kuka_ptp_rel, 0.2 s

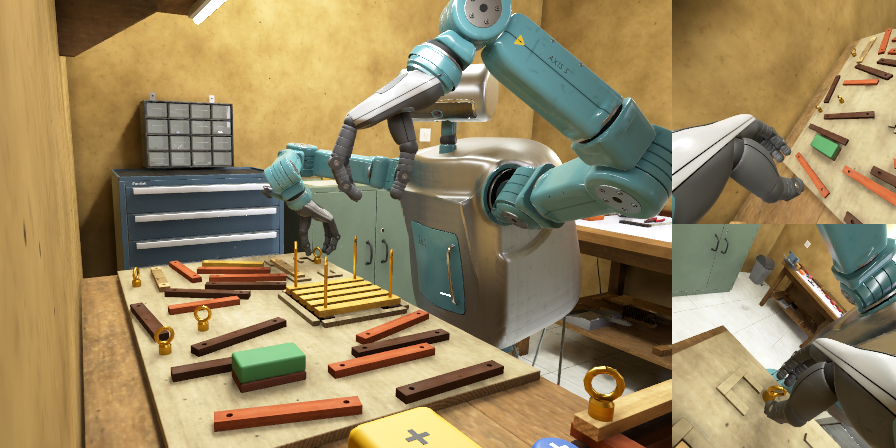R joints 118 43 -100 114 128 -104 -119, 387 -208 51, 0 0 -100, -98 -19 0, 35, tips 15 22 124, 21 72 125, 4 72 125. L joints 145 73 -88 91 98 -90 7, 532 425 277, 0 0 -100, -97 24 0, 36, tips 15 -21 124, 21 -72 125, 4 -72 125. Torso joints 135. Base. Camera 788 960 338, -35 -92 -18, -93 36 1

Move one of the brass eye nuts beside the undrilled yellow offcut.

R: PTP_REL {A1 -0.13, A2 -0.19, A3 -1.86, A4 0.23, A5 -1.16, A6 1.72, A7 -0.74}
R: GRIP(31.4)
R: SET_thumb({thumb_x -0.2, thumb_y 1.5, thumb_z 0.0})
R: SET_index({index_x 0.0, index_y -2.1, index_z 0.0})
R: SET_middle({middle_x 0.0, middle_y -3.1, middle_z 0.0})
L: PTP_REL {A1 0.35, A2 -0.12, A3 0.19, A4 -0.22, A5 0.06, A6 -0.37, A7 -0.03}
L: GRIP(35.7)
SET_torso({t1 -2.2})
